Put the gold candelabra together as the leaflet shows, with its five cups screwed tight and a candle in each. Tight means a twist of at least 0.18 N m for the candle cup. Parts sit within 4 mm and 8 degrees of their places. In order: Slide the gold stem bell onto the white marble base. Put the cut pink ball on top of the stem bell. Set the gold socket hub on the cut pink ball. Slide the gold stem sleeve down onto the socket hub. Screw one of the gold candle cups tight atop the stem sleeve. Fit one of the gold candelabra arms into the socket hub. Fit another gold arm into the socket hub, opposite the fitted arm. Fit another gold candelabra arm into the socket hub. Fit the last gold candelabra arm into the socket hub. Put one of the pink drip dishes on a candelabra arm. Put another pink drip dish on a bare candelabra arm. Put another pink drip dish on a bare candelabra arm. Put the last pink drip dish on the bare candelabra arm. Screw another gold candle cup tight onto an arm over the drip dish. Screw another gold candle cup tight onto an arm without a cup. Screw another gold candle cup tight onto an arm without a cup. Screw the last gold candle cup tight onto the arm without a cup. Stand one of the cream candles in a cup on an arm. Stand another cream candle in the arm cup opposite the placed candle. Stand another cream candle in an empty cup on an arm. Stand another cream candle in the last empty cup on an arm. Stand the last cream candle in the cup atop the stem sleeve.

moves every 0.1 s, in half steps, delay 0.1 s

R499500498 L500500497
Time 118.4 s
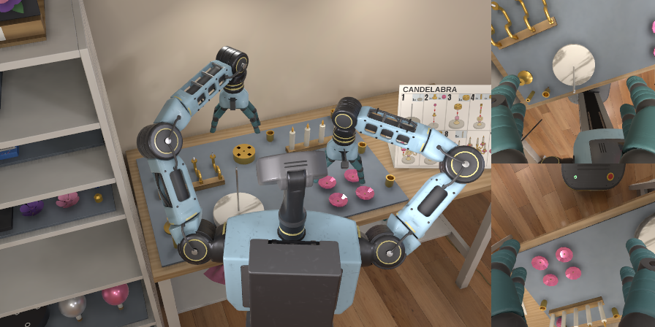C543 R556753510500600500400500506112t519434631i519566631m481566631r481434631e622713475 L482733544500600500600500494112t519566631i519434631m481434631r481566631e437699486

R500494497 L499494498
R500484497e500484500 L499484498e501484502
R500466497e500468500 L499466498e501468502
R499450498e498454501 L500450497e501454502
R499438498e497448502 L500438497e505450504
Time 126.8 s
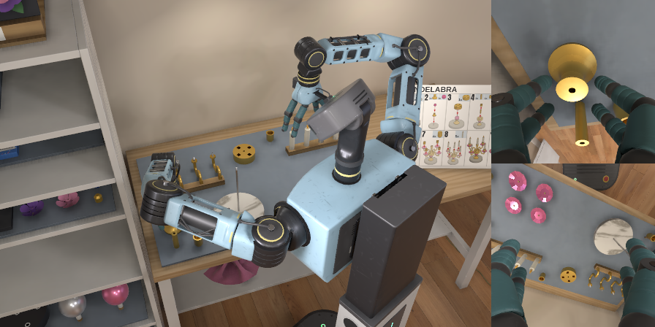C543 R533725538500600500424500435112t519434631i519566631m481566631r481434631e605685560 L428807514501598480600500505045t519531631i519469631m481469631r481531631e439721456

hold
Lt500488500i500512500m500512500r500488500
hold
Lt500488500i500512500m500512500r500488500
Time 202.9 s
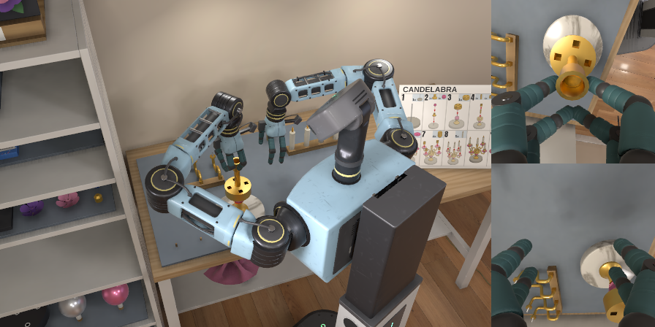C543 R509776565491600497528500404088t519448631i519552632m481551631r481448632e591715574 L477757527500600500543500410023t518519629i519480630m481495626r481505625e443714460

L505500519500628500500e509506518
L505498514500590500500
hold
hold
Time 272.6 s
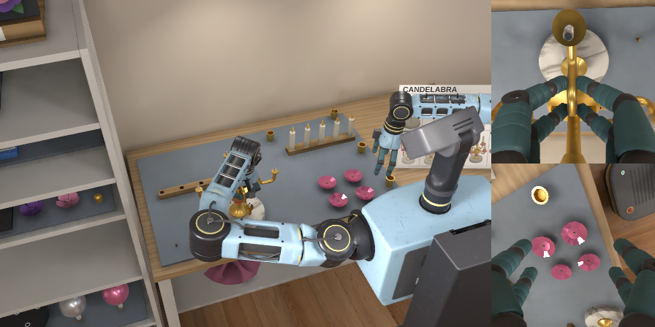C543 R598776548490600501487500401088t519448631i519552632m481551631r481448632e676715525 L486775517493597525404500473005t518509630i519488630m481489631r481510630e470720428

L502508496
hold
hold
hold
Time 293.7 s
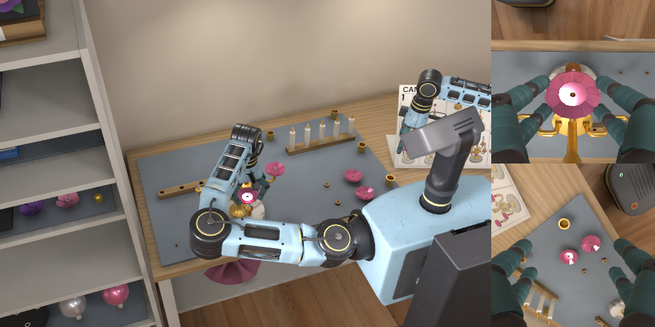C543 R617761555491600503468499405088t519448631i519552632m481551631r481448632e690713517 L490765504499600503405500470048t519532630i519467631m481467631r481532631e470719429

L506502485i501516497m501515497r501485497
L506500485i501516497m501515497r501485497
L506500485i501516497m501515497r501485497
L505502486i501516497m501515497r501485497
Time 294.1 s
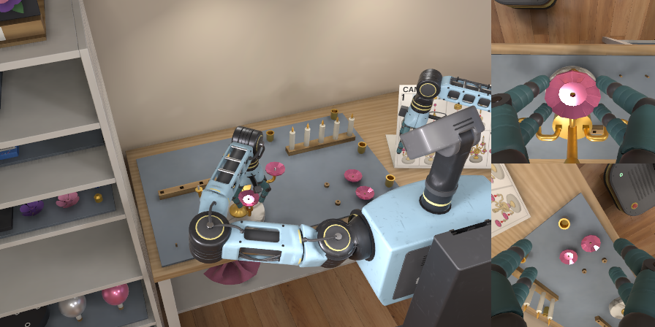C543 R617761555491600503468499405088t519448631i519552632m481551631r481448632e689713517 L491766501499600503405500469048t519532630i519467631m481467631r481532631e470720427

L505504486i501516497m501515497r501485497
L503506488t499491499i501516497m501515497r501485497
L504508492i501516497m501515497r501485497
L502508496i502516497m502515497r502485497
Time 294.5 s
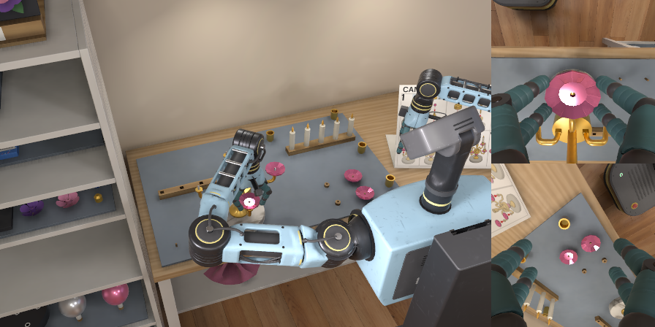C543 R617761555491600503468499405088t519448631i519552632m481551631r481448632e689713517 L491767499499600503405500469048t519532630i519467631m481467631r481532631e470720425

L502508499i502516497m502515497r502485497
L502508499i502516497m502515497r502485497
L502508499i502516497m502515497r502485497
L500508497i502516497m502515497r502485497
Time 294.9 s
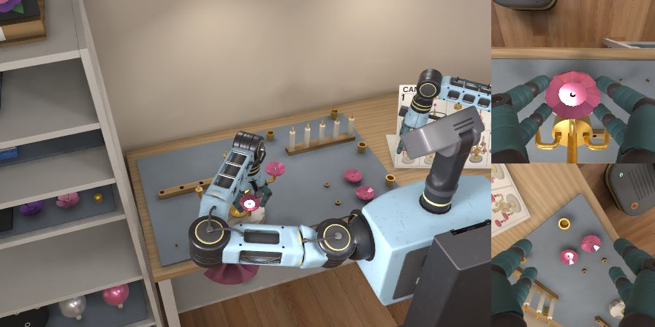C543 R617761555491600503468499405088t519448631i519552632m481551631r481448632e689713517 L491769499499600503405500470049t518532631i519467631m481467631r481532631e470721425

L500510497i502516497m502515497r502485497
L500512497i502516497m502515497r502485497
L502512499i502516497m502515497r502485497
L502510499i502516497m502515497r502485497
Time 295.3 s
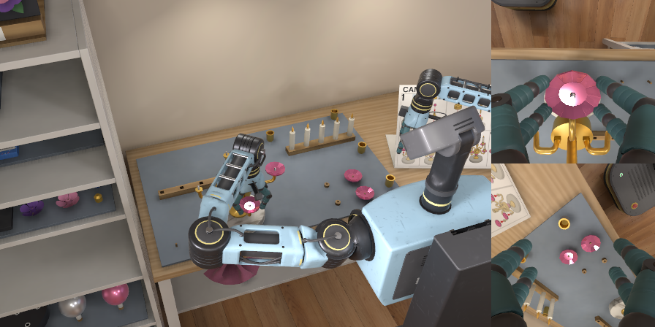C543 R617761555491600503468499405088t519448631i519552632m481551631r481448632e689713517 L491771499499600502405500470049t518532631i519467631m481467631r481532631e470721424

Li502516497m502515497r502485497
Li502516497m502515497r502485497
Li502516497m502515497r502485497
Li502516497m502515497r502485497
Li502516497m502515497r502485497
Lt500495500i501508499m501508499r501492499
Lt500500501i500501500m500499500r500501500
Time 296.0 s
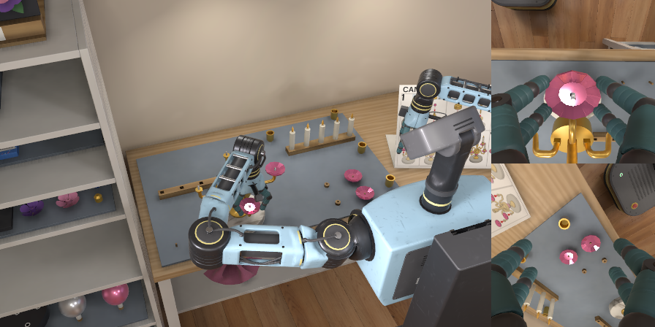C543 R617761555491600503468499405088t519448631i519552632m481551631r481448632e689713517 L491772499499600503405500470049t518532631i519467631m481467631r481532631e470722424

Lt500502500i500498500m500498500r500502500
Lt500504500i500496500m500496500r500504500
L502490499t500510499i500490500m500490500r500510500
L502474499t500510500i500490500r500510500
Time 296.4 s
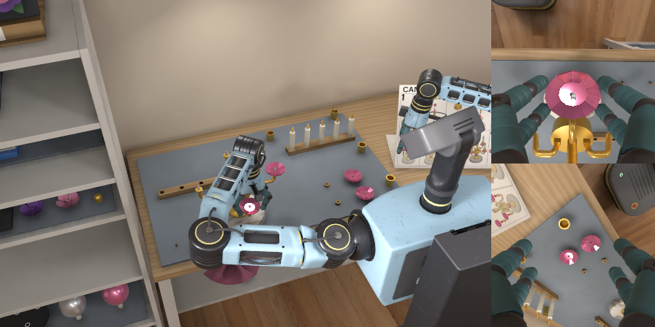C543 R617761555491600503468499405088t519448631i519552632m481551631r481448632e689713517 L491772499499600503405500470054t519535631i519465631m481465631r481535631e470722424

L515456503500502500500t500506500i500494500m500494500r500507500e501480512
L537448512500506500500
L571454524500520500500
L603470537500536500500
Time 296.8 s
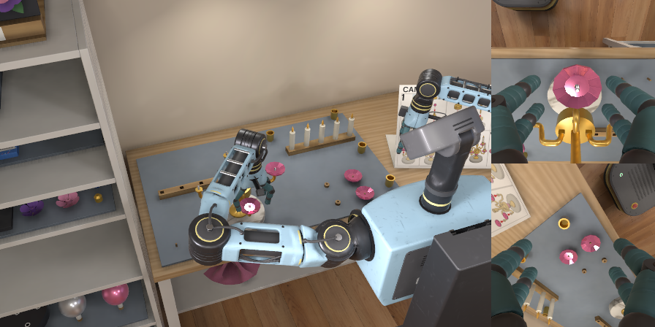C543 R617761555491600503468500405088t519448631i519552632m481551631r481448632e689713517 L494766500499600503404500471070t519543631i519457631m481457631r481543631e470719426

L629486548500554500500
L643494552499564498500e533452613
Re499492498 L648498553499568498500
L648500553499570498500
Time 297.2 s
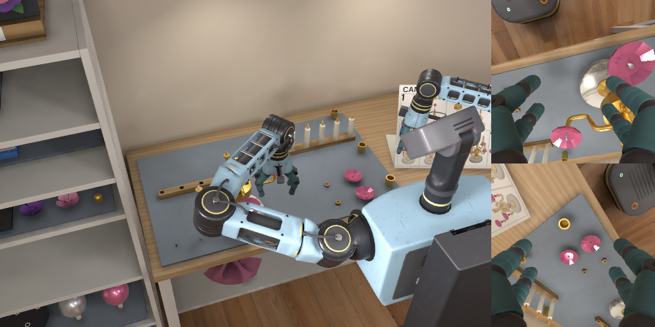C543 R617761555491600503468500405088t519448631i519552632m481551631r481448632e689713517 L514762508499600502400499499070t519543631i519457631m481457631r481543631e473712443

L647508551499570498500
L646522550500570497500
L640544549502570499500
L632566548502570499500
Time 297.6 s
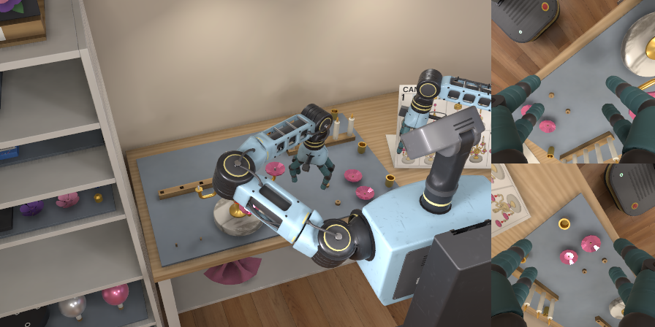C543 R617761555491600503468500405088t519448631i519552632m481551631r481448632e689712517 L540763518500600500409500541070t519543631i519457631m481457631r481543631e485706465

L621584544502570499500
L614596541500570497500
L606602537502568499500
L595602533502566499500
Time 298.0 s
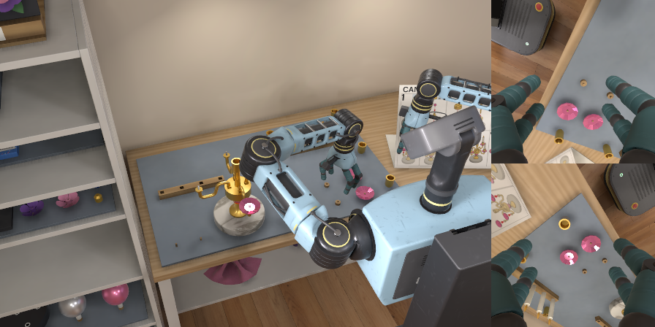C543 R617761555491600503468499405088t519448631i519552632m481551631r481448632e689712517 L563776526500600499434500575070t519543631i519457631m481457631r481543631e501712482

L579590525502556499500
L557570519503542498500
L536544511503526498500
L516522505
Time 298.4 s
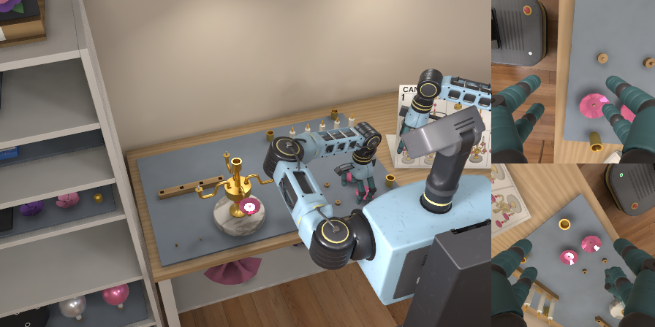C543 R617761555491600503468499405088t519448631i519552632m481551631r481448632e690712517 L578793532499600499464501593070t519543631i519457631m481457631r481543631e515721491

hold
L499500498502502499500
hold
hold
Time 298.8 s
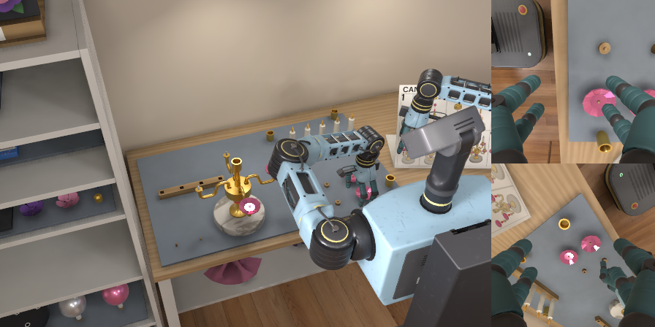C543 R617761555491600503468499405088t519448631i519552632m481551631r481448632e689712517 L580796533500600500469500595070t519543631i519457631m481457631r481543631e517723492

L499500498
B503497500
B511487500
B521475501
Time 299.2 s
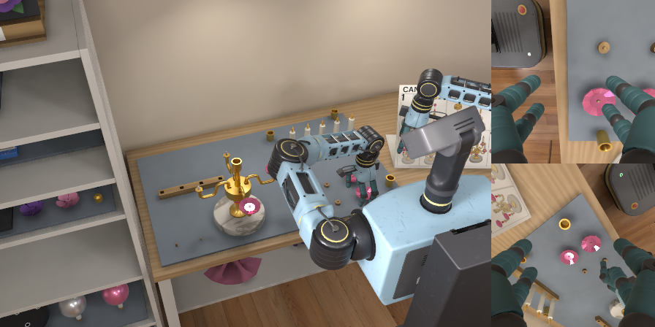C543 R617761555491600503468500405088t519448631i519552632m481551631r481448632e690712518 L580795533500600500470500595070t519543631i519457631m481457631r481543631e517723493

B528468501
B527470500
B519478500
B508490500
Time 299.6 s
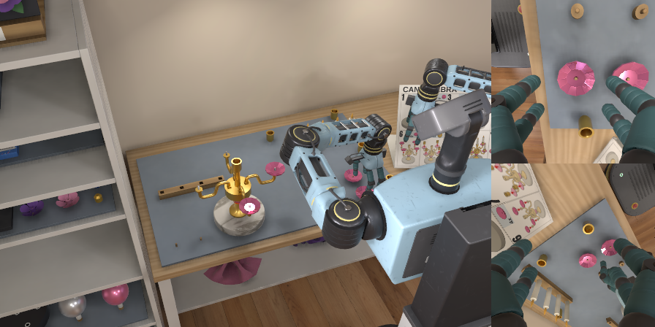C543 R627762572490600502468499405088t519448631i519552632m481551631r481448632e697712531 L590796549500600499470501595070t519543631i519457631m481457631r481543631e525723506

hold
hold
hold
hold
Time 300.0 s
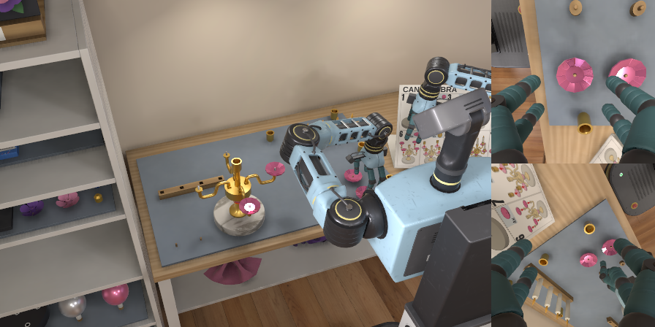C543 R626760570491600503468500405088t519448631i519552632m481551631r481448632e699711534 L589795548500600500470500595070t519543631i519457631m481457631r481543631e526723508

L504502505
hold
hold
hold
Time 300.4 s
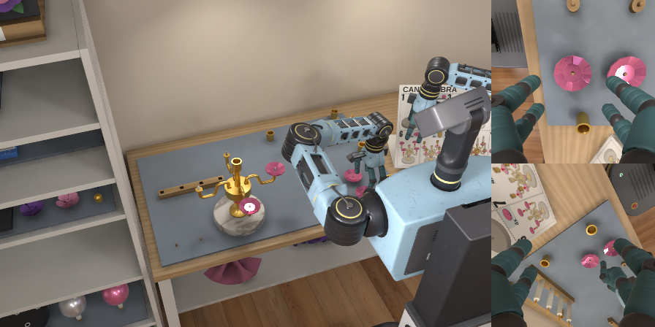C543 R627761571490600502468499405088t519448631i519552632m481551631r481448632e699712534 L590796549500600500470500595070t519543631i519457631m481457631r481543631e527723508

hold
hold
L499518498
L496538498
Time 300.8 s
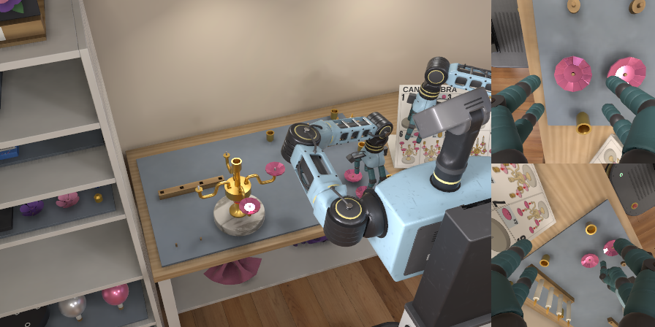C543 R627761571490600502468499405088t519448631i519552632m481551631r481448632e699712534 L590796549500600500470500595070t519543631i519457631m481457631r481543631e527723508

L495560496
L496570498
L498566497
L500552497
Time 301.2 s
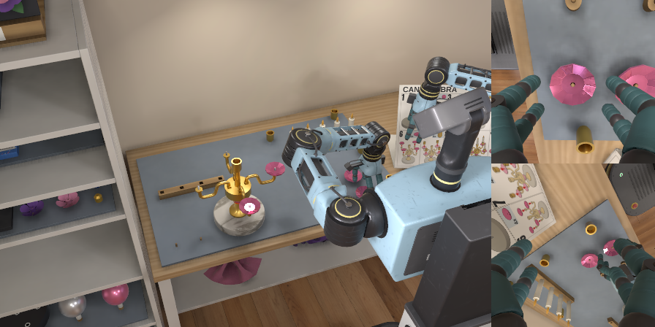C543 R627761571491600503468499405088t519448631i519552632m481551631r481448632e699712534 L589807549500600499470501595070t519543631i519457631m481457631r481543631e528728509

L499530496
hold
L499502498
hold
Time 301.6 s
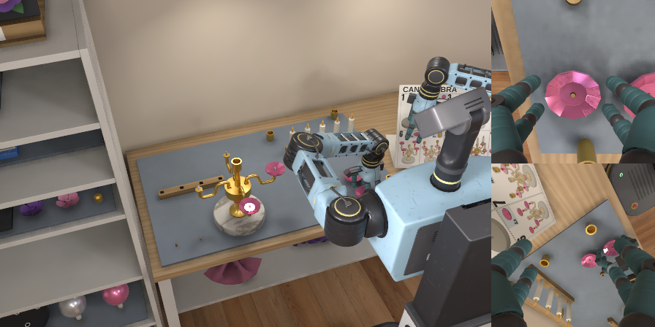C543 R627761571491600503468499405088t519448631i519552632m481551631r481448632e699712534 L589812549500600500470500595070t519543631i519457631m481457631r481543631e529731509

hold
hold
hold
L498498497
hold
hold
L498498497
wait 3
Lt500488500i500512500m500512500r500488500
hold
